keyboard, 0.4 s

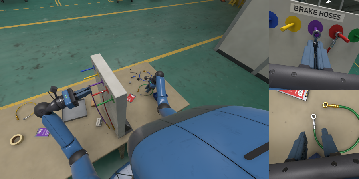R 201 926 757, -34 94 -1, -3 0 100, 34. L -205 530 407, 85 -10 52, 52 0 -85, 9. Base. Camera 1022, 6 78 63, 100 -8 0

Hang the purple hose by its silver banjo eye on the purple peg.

L> d32 w19 x9
